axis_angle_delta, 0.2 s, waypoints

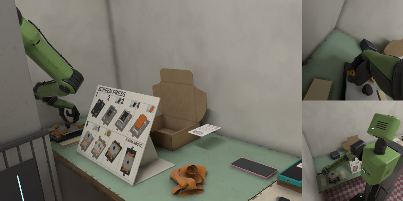R 273 -487 49, -2 -8 -100, -46 -89 8, 17, tips 14 33 123, 24 65 125, 6 65 125, -10 42 57. Base. Camera -1096 344 528, 66 -70 -26, -74 -66 -10

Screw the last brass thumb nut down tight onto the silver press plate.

position: -0.1 -0.1 0.2; rotation: -0.17 0.02 -0.99 7.1; gripper: 0.2; thumb: 0.5 1.1 -0.4; index: -0.1 -0.9 -0.3; middle: 0.0 -0.8 -0.4; ring: 0.0 0.0 0.0
base: 0.0 0.0 0.0
